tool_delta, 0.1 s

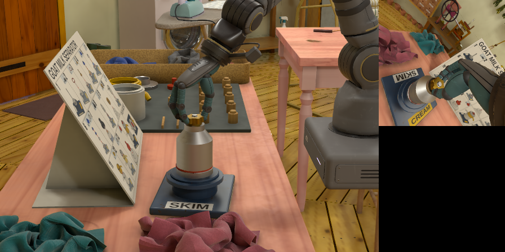R 6 354 1154, 2 100 0, -95 2 -32, 24, tips 11 19 104, 17 54 106, 3 56 105. Base. Camera 1343, 0 31 95, 100 0 0

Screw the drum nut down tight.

R500500499497500521485t504518495i499484495m500493498 B500500500
